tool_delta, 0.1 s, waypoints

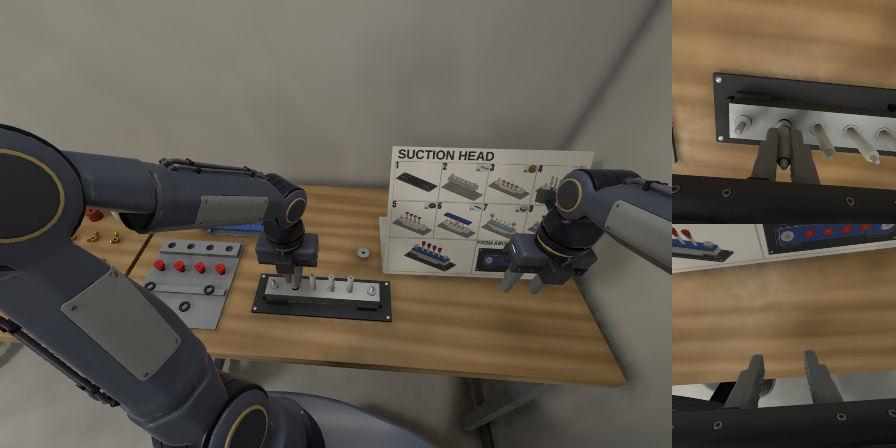R 337 491 292, 0 100 0, 100 0 -6, 40. L -90 557 353, 0 100 0, 100 0 -7, 11. Base. Camera 632, 0 74 67, 100 0 0

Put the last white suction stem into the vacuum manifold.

R500500500500500501500 L500500516500500500489 B501499500
